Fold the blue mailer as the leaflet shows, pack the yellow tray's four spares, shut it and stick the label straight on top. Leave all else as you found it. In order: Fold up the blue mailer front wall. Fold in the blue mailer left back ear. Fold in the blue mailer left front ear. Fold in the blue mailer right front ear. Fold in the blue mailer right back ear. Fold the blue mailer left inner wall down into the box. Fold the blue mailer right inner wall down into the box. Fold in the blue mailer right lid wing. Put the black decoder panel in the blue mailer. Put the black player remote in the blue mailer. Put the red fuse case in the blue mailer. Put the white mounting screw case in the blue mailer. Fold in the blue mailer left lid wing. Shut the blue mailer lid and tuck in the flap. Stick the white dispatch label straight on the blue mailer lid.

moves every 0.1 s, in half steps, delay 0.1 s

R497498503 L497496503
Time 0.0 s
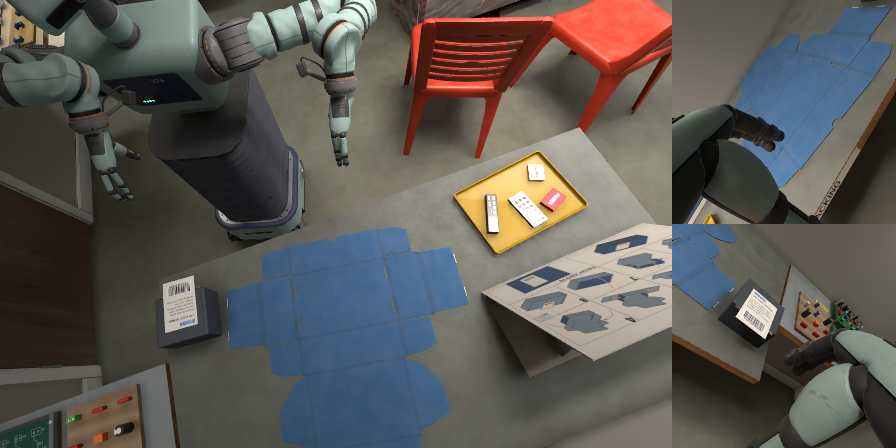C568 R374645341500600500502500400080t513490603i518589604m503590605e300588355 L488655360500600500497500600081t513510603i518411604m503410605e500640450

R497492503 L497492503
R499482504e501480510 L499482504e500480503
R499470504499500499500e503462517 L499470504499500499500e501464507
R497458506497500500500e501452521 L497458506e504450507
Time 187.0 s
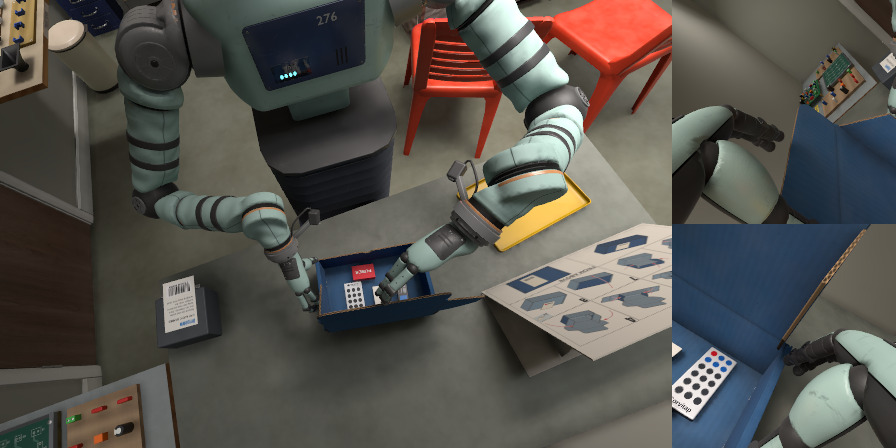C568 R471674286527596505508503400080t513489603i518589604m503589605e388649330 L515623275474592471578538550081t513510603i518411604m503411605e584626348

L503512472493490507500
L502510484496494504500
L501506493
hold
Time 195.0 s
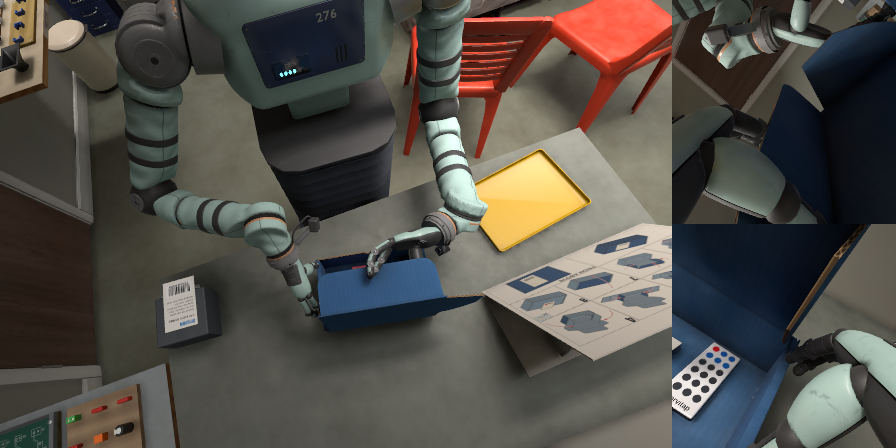C568 R471680284529596504510502401080t513489603i518591603m503589605e387648331 L512643280475484404593524472081t514508603i518412605m503411605e546664385

Rt492507500 L499490504520498511500t500499500e535494510
Rt493507500 L497492506515498510500
Rt494506500 L497490506513498510500t498499500
Rt497506500 L496488507513498510500t498501500
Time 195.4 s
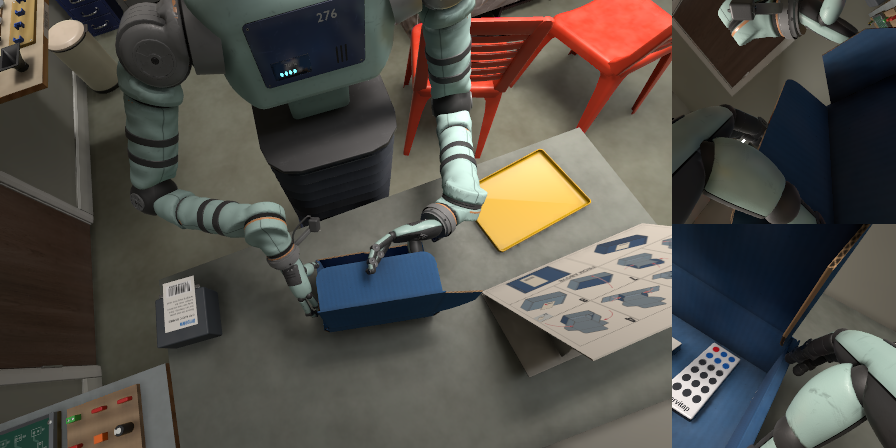C568 R472680284529596504510501401080t513488602i518591603m503589605e387648331 L512641281477498403590537478081t514507603i518410604m503411605e553663388

L496486510515498510500t499503501
Rt498507501 L497484514515498510500t500503500
Rt496507501 L496484516514498511500t500502500
Rt497507501 L496476521520498509500i499500500
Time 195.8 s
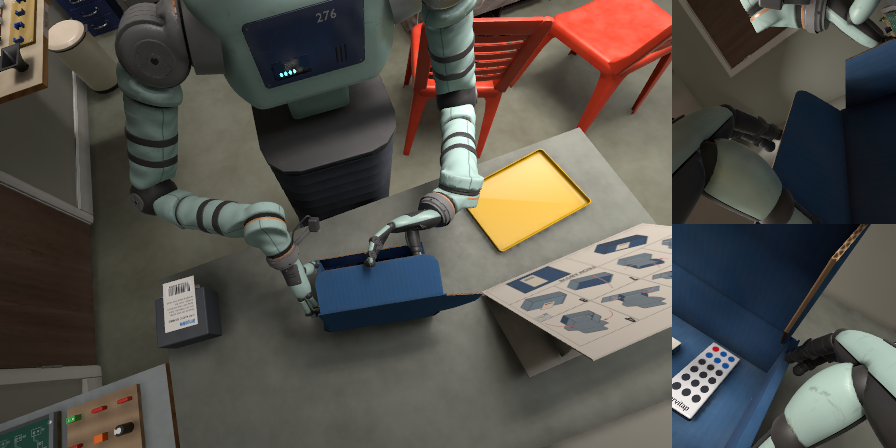C568 R471680284529596504511501401080t515488601i519591603m503589605e387648331 L512638285479507403587546484081t513509604i519410604m503411605e557662391

Rt496508501 L494460534525500506500t500499501i499501501
Rt495508501 L501462530524502504500t500489501i499507501m500506500
L511480511517502503500t500484501i500512501m500512500
L524494502517506503500t500486501i500514501m500512500
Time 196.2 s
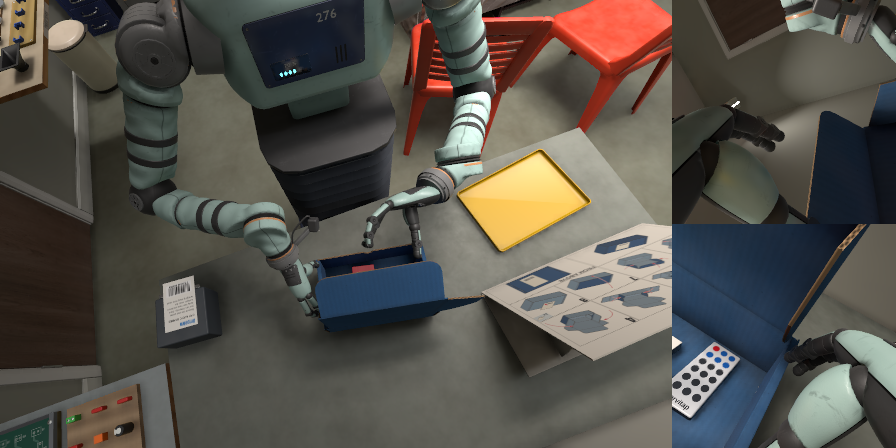C568 R471680284529596504511501401080t515488602i519591603m503589605e386648331 L511632292479522405585552493081t513507604i518413605m503412605e566658393

Ri495483504 L538498502521510504500t500495500i500512500m500512500
Rt495509502 L551498500525510503500t500496500i500505500m500505500
L558498502530512505500i500503500m500505500
L558502499532512505500t500495500m500501500
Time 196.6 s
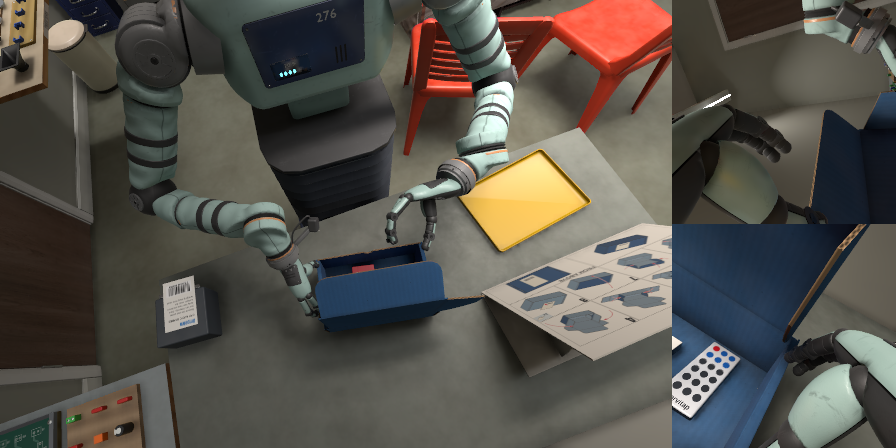C568 R471680284529596504511501401080t515488602i519591603m503589605e387648331 L519631294473536411583555497055t513495605i518428605m503426605e577652392

Rt496510502 L555504491531512503500t500491500i500505500m500502500
L555508482531514503500t500498500i500502500
L554512475532514505500t500502500i500499500m500502500
Rt496510502 L551514469532512505500i500498500m500501500
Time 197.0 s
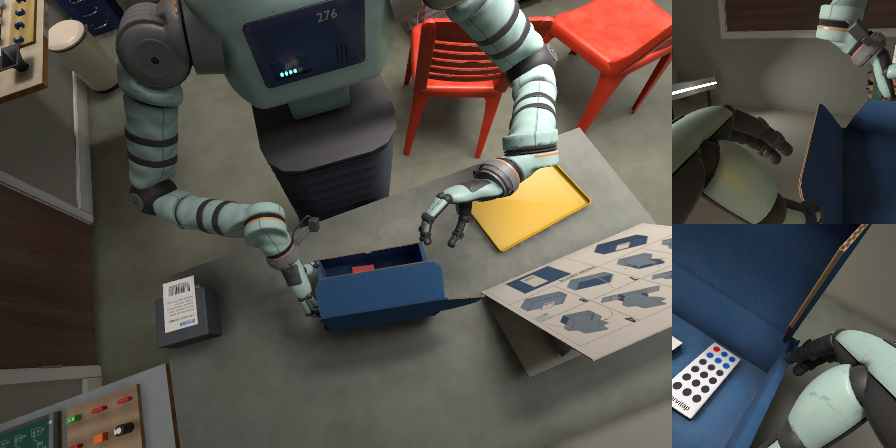C568 R471680284529596504511501401080t514488602i518591603m503589605e387648330 L531633294463555425581558502046t513488605i518431605m503428605e590641390

L551516467531512503500t500503500
L551516467531512503500
L553516468534512503500
L547516465534512503500
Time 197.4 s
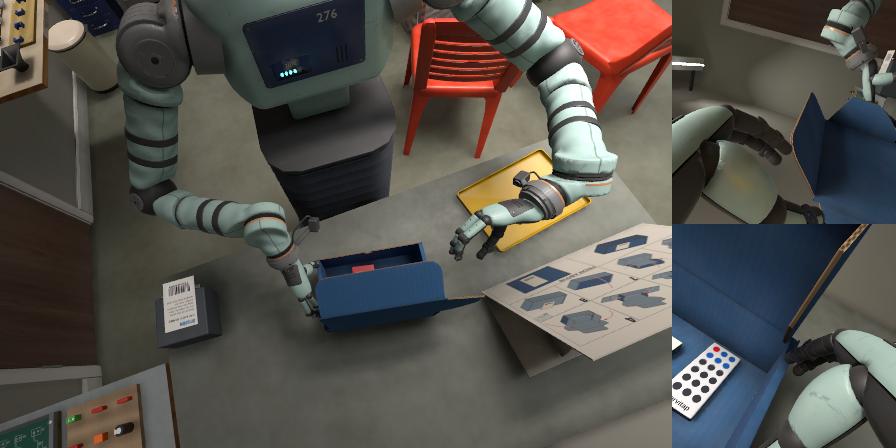C568 R471680284528596504511501401080t514488602i518591604m503589605e387648331 L543637289454569444580560508050t513492605i518429605m503429605e596633381

L539516462531512503500
Rt495510502 L524516454531512503500
L510514445533512502500
L499514442530510502500e464484412
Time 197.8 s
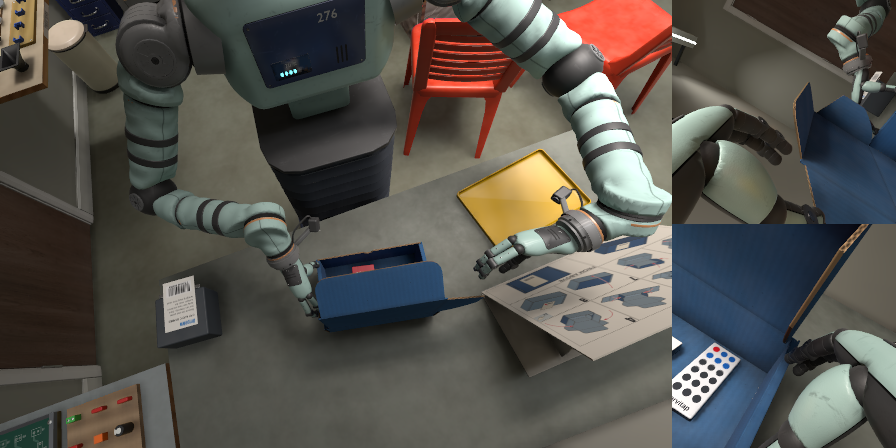C568 R472680284528596504511501401080t514488602i518591604m503589605e386648331 L552641282447578467579560515051t513492605i518429605m503429605e596626367

L488518442528510503500e448492413
L478524452524508502500e447498426
L471530464516506499500e451506447
L468536476510502499500e458516469
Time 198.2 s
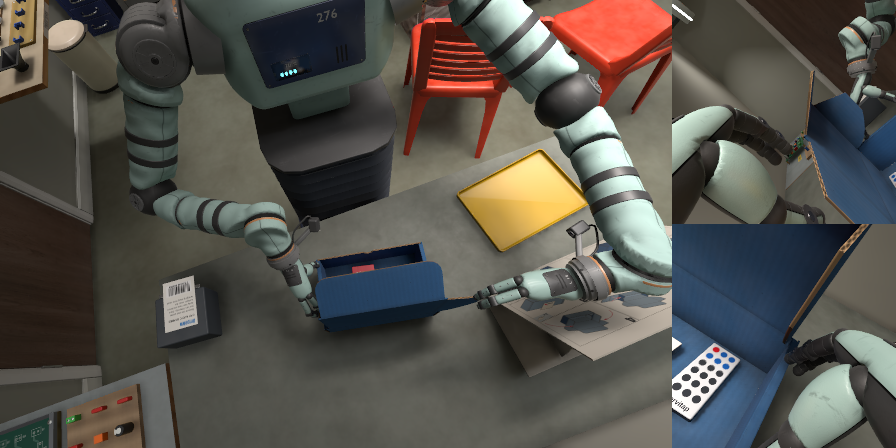C568 R472680284529596504511501401080t514487602i518590604m503589605e387648331 L550645271443581489579558520051t513492605i518429605m503429605e586623349

L468536484e468522484
Rt495509501 L472530491
L480522494
L489512494
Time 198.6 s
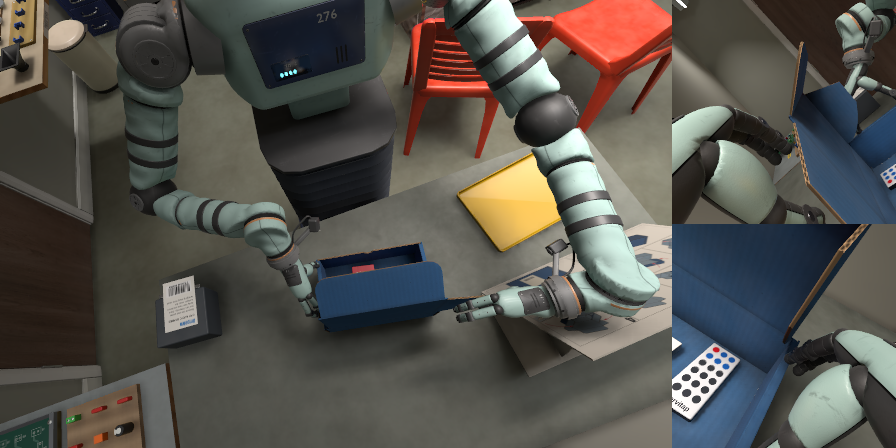C568 R472680284529596504511501401080t514488602i518590604m503589605e387648331 L543652268443582493579557522051t513492605i518429605m503429605e579627344

hold
L499500496
hold
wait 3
L499502493
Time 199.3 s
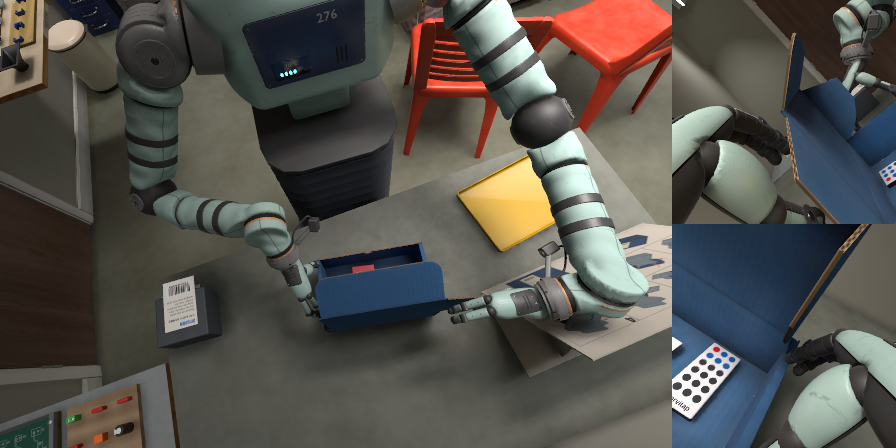C568 R472680284529596504511501401080t514488602i518591604m503589605e387648331 L542654268443582493579557522051t513492605i518429605m503429605e578628344

L499502490
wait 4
Rt495509502
hold
L497502503
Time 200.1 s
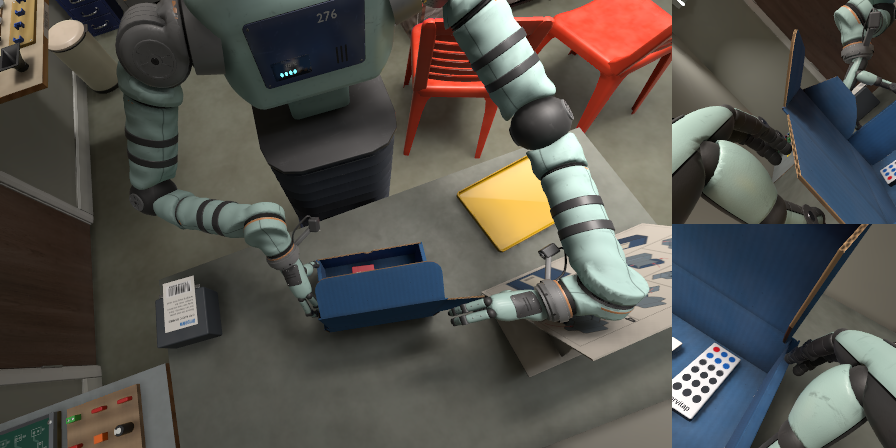C568 R472680284529596504511501401080t514488602i518591604m503589605e387648331 L542654267443582493579557522051t513492605i518429605m503429605e577627343

Rt495510502 L496502513503502500500t500502500i500499500m500499500
L493500515509496497500i500498500
L491500511518486493500i500499500
L491504511524480493500t500503500i500497500m500497500
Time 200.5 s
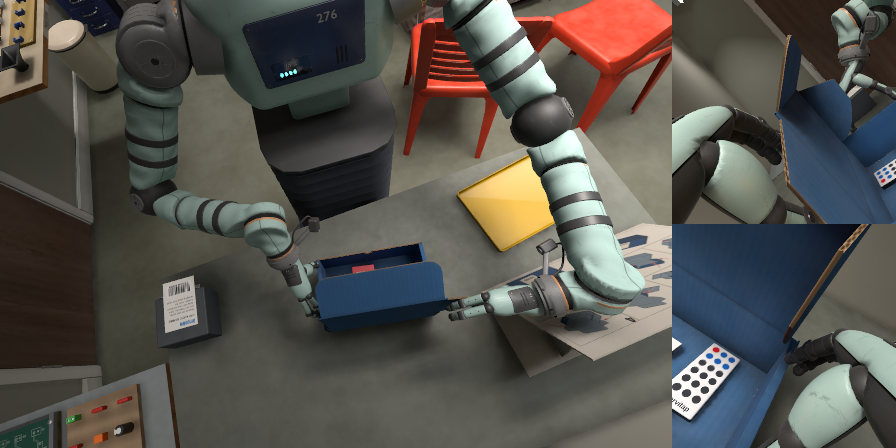C568 R472680284529596504511501401080t514487602i518590604m503589605e387648331 L541655270444583495579556524052t512493605i518428605m503428605e579629346

L491504511524480496500t501502500i500499500m500498500
L491504511524480499500t501505500i500496500m500496500
L489506511524480502500t502503500i500498500m500498500
L486506511523478503500t503506500i500496500m500496500
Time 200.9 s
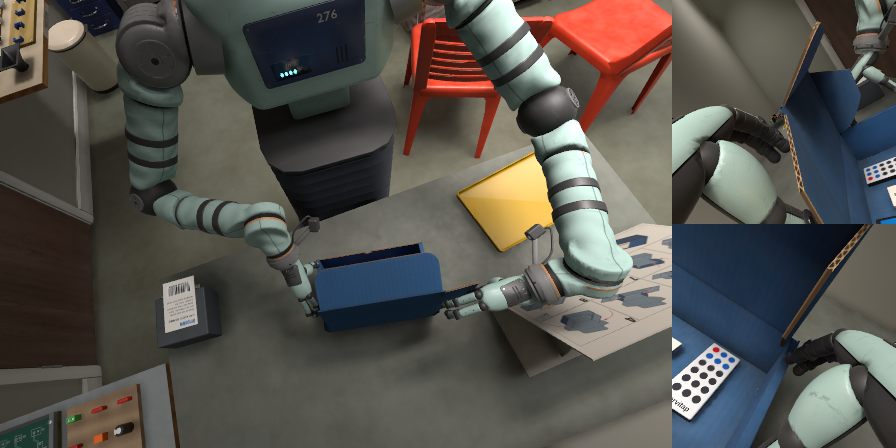C568 R472680284529596504511501401080t514487602i518590604m503589605e387648331 L540656273447585502576546546058t511496604i518426605m503426605e583630352

Rt494509501 L486506511521476504500t504504500i500498500m500498500
L487506510520476506500t504505500i500497500m500497500
L486508508521476507500t505504500
L483508508521476510500
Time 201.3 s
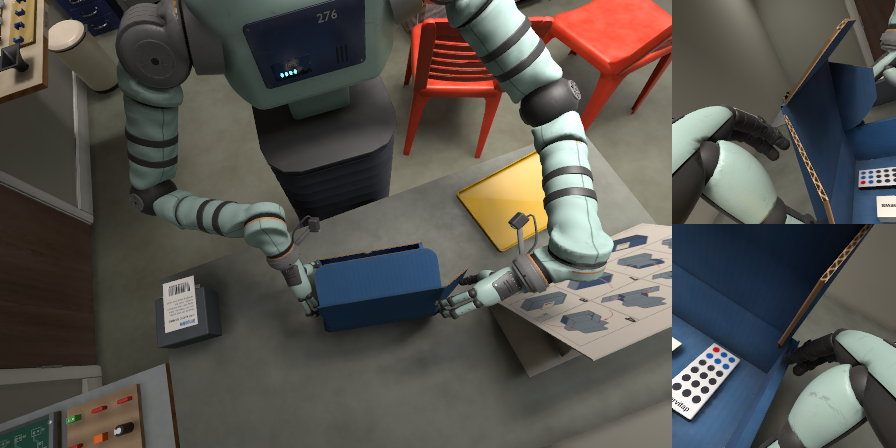C568 R472680284529596504511501401080t514488602i518590604m503589605e387648331 L537657276444583506565540565066t511501604i518422605m503422605e586632358

L482508507520476514500t504502500i500501500m500501500
L482508504520476514500t502497501
L482508501520476514500t501490501i500505501m500503500
L482508498521476516500t502485501i500508501m500504500
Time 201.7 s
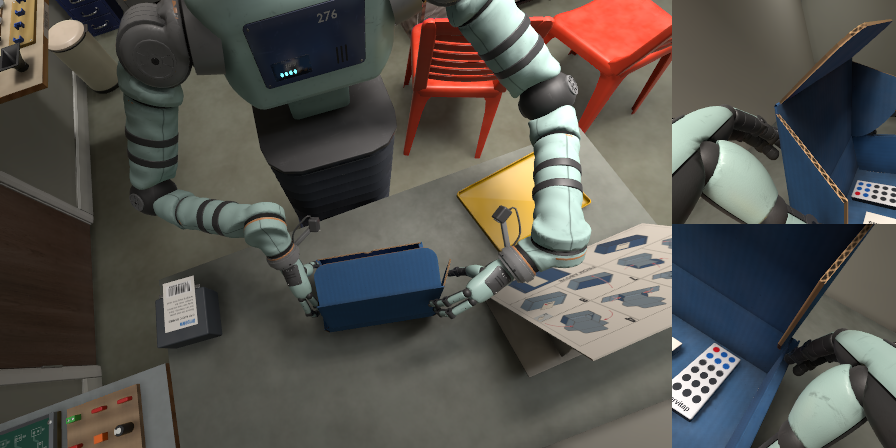C568 R472680284529596504511501401080t514488602i518590604m503589605e387648331 L533659278435576507548533581068t512502605i518422605m503422605e588635363

L480508497521476516500t502482500i500511500m500505499
L479508493518476516500t501484500m500505500
L479508490517478517500t501486500i500509500m500503500
L482506490515480519500t502485497i500512498m500507499
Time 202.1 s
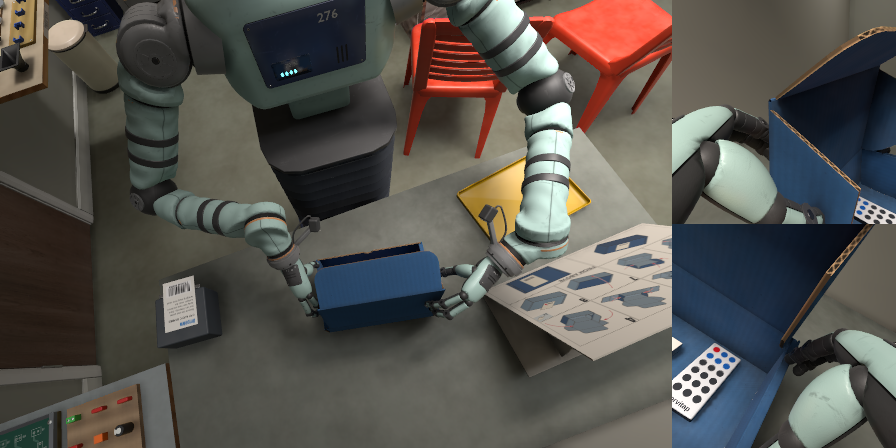C568 R472680284528596504511501401080t513488602i517591604m503589605e387648331 L530660278426567505528525593049t512490605i518429606m503427605e588636367

L483506489514482517500t501486497m500507499
L482506487513484516500t501484496i500515498m500511499
L485506487513486516500t501488497m500509499e496502499
L485506487511488514500t501489497i500510499e496502499
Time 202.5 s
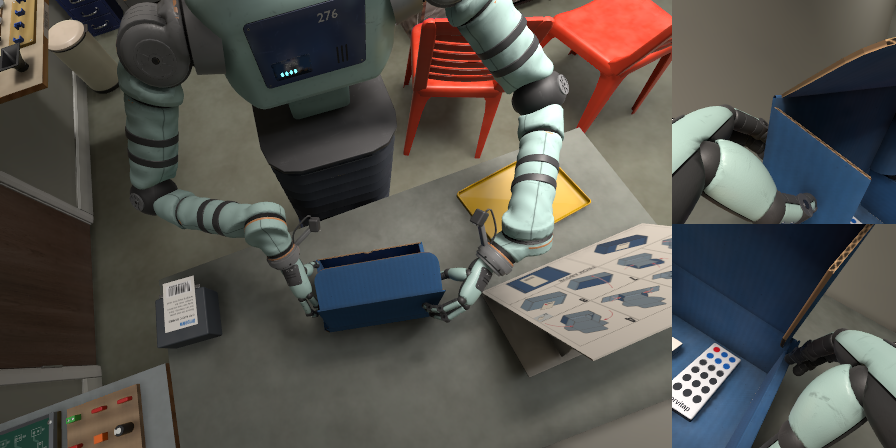C568 R472680284528596504511501401080t513488602i517591604m503589605e387648331 L527660276417555500511518598031t513480604i518437604m503435604e587638368

L486504489508488511500t501492498i500506499
L486504489507486510500t501491498i500505499m500502500
L489502489504484510500
L489502489503486509500t501489497i500508499m500506500
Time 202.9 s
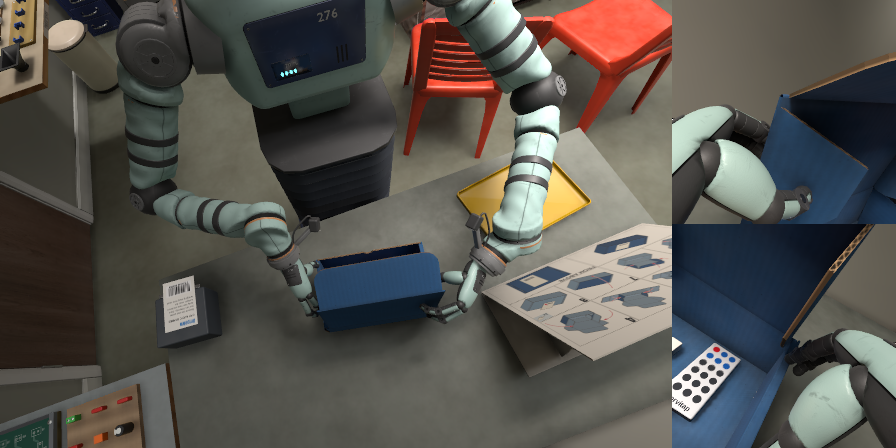C568 R472680284528596504511501401080t513488602i517591604m503589605e387648331 L525660275412547494499511599019t513475603i518444604m503442603e586639369

L490502487501486507500i500509499
L490502487501488507500t500492498i499509499m500505500
L492502489501492507500t500492498i499508498m500504499
L494502489503496506500t500492498m500504500
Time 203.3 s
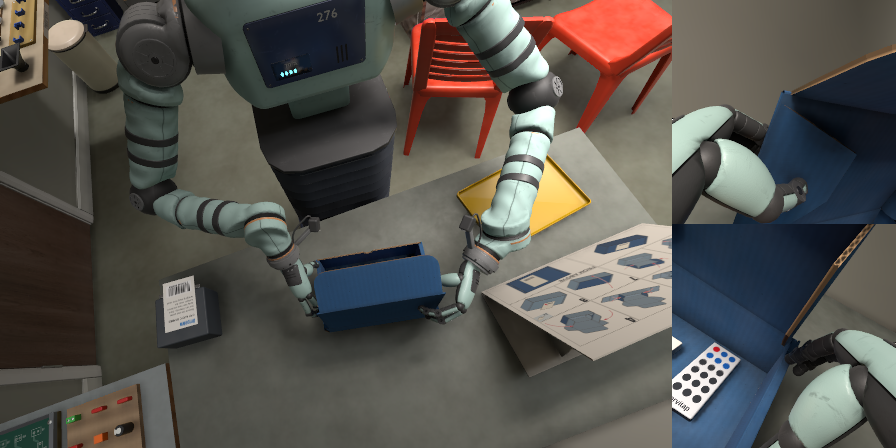C568 R472680284528596504511501401080t513488602i517591604m503589605e387648331 L524660273410541485488510599007t514468602i518450603m503447604e585640370

L496502487504498507500t500492498i500506499m500504500
L494502489
Ri497483503 Lt500491497i500508498m500504499
Lt500490497
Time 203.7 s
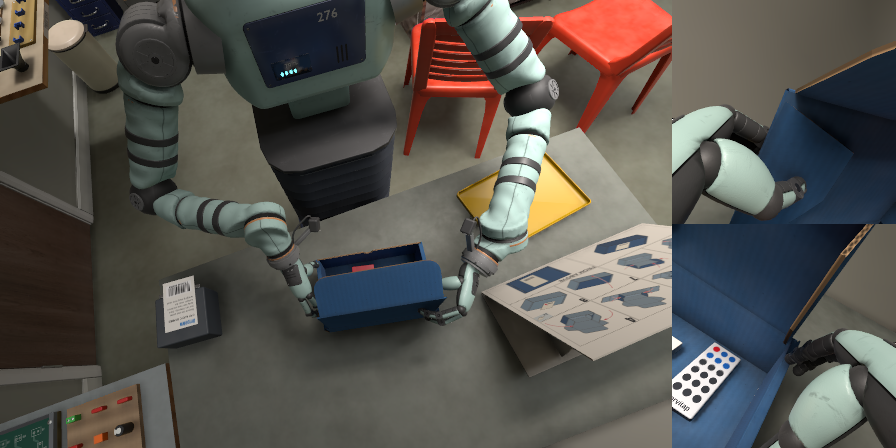C568 R472680284528596504511501401080t513488602i517591604m503589605e387648331 L524660271408537483485507599004t513467602i517452604m503451604e584641369

Rt495509502 Li500509497m501504498
Lt500489496m501504498
Lm500505498
hold
Ri498484504
hold
